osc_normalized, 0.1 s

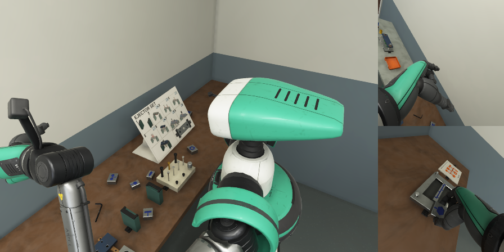R 201 -816 939, 9 -2 -100, -15 -99 1, 23, tips 15 20 124, 15 71 125, 6 45 63, -10 42 56, -22 42 51. L 494 269 1479, 65 -73 -21, -71 -68 18, 72, tips 15 12 123, 16 -105 124, 6 -43 75, -10 -40 66, -21 -39 60. Base. Camera 29 540 1789, 24 -78 -57, -96 -29 0

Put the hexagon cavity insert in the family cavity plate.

[-0.049, -0.102, -0.026, 0.004, -0.008, -0.048, 0.84, 0.000, 0.000, 0.000, 0.000, 0.000, 0.000, 0.000, 0.000, 0.000, 0.000, 0.000, 0.000, 0.000, 0.000, 0.000, 0.000, 0.000, 0.000, 0.000, 0.000, 0.000, -0.49, 0.000, 0.000, 0.000, 0.000, 0.000, 0.000, 0.000, 0.000, 0.000, 0.000, 0.000, 0.000, 0.000, 0.000, 0.000, 0.000, 0.000, 0.000]
